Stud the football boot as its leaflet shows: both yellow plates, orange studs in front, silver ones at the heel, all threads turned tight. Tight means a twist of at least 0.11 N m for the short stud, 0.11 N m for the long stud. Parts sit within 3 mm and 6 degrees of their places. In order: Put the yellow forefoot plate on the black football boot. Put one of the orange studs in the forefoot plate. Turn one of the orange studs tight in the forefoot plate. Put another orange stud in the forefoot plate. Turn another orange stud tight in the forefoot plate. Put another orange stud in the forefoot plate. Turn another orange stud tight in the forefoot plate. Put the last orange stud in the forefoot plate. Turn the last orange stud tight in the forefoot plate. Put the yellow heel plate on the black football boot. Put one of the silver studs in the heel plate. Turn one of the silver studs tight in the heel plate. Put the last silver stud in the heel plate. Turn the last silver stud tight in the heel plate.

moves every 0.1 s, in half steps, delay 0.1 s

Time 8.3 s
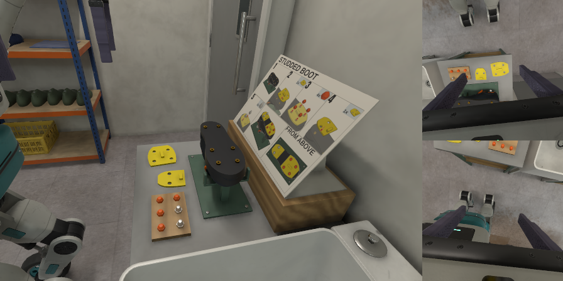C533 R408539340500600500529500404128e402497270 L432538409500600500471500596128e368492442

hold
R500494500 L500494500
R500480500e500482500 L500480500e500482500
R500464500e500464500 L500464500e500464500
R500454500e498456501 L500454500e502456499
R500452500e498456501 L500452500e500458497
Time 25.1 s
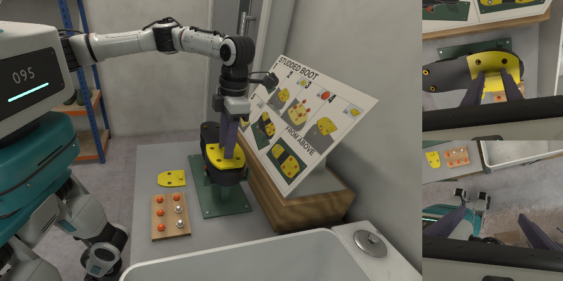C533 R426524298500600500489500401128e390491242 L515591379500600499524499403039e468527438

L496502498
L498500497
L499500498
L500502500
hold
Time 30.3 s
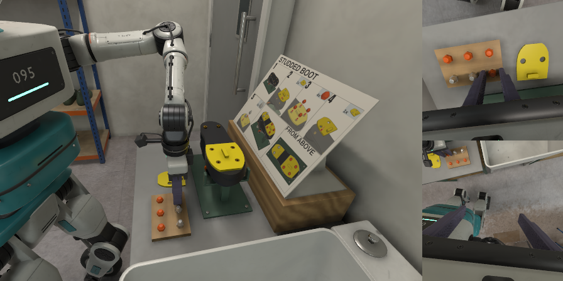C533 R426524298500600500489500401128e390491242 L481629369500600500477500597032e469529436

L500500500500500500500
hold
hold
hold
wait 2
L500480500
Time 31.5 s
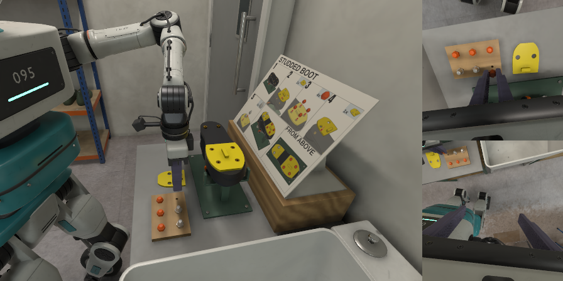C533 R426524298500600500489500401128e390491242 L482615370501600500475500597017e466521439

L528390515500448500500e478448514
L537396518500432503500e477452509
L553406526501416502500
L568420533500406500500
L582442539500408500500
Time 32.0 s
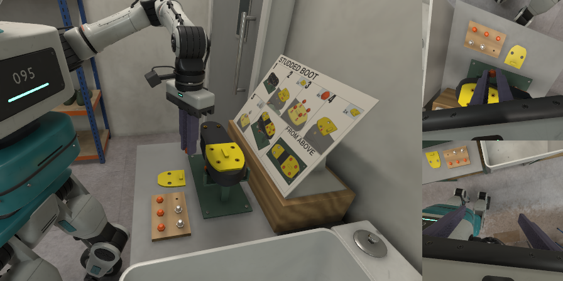C533 R426524298500600500489500401128e390491242 L491585374500600500427500569017e460508442

L594466546500416500500e503492483
L597494546502432499500e511504477
L589516542502450499500e516520478
L567532531500470497500
L541536520502486496500
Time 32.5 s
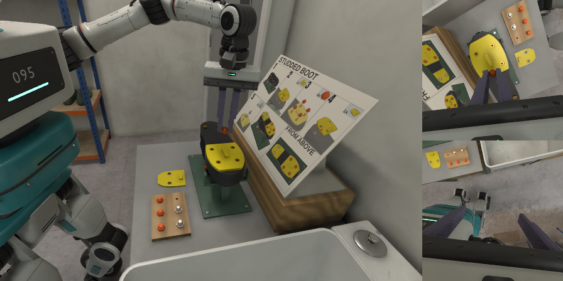C533 R426524298500600500489500401128e390491242 L515578386499600499400499503017e462508438

L519524509
hold
L500502500500500500500
hold
hold
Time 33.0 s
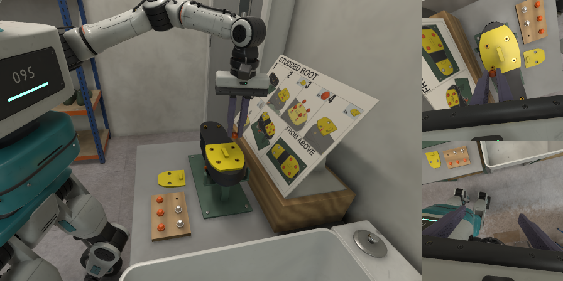C533 R426524298500600500489500401128e390491242 L521583388500600500400500496017e463511437

L500512497500494500500
L499524496500486500500
L500528497500488500500
L502526499500492500500
L500520500
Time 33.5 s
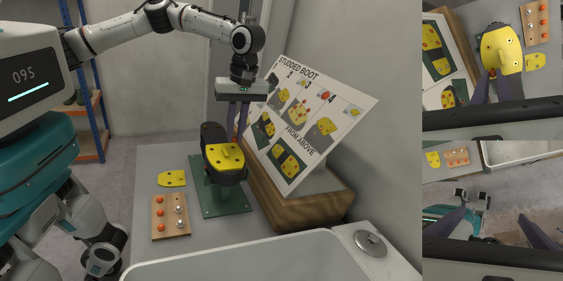C533 R426524298500600500489500401128e390491242 L521587388500600500401500489017e464513436

L500514500
L500510500
L500508500
L500506500
hold
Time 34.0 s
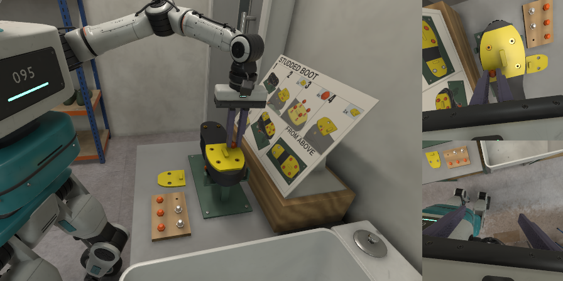C533 R426524298500600500489500401128e390491242 L521591388500600500401500487017e465515437

hold
L500504500500546500500e500502503
L500504500499592498500
L500504500500606500500
L500504500500606500500e504512502
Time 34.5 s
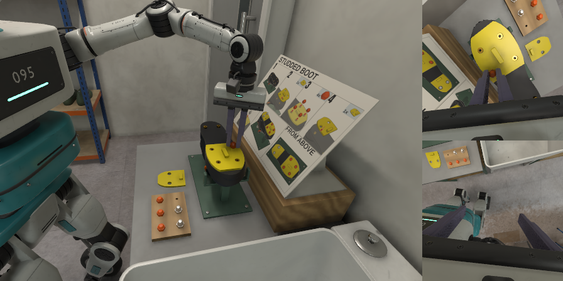C533 R426524298500600500489500401128e390491242 L521591388500600500405501531017e465515438

L500504500500608500500
L500504500500608500500
L500504500500608500500e504510502
L500504500500608500500
L500504500500608500500
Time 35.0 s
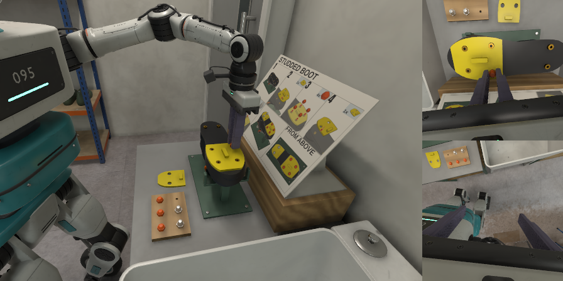C533 R426524298500600500489500401128e390491242 L521591388500600500477500597017e465519439

L500504500500608500500e503510500
L500504500500608500500
L500504500502608499500
L500504500502608499500e503508500
L500504500500608500500
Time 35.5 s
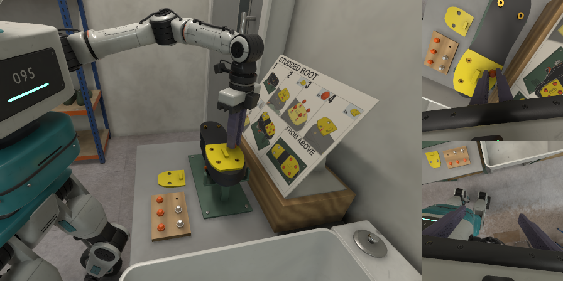C533 R426524298500600500489500401128e390491242 L521591388500600500571500570017e466522440

L500504500500608500500
L500504500500608500500e501506502
L500504500500608500500
L500504500500608500500
L500504500500608500500e500508503
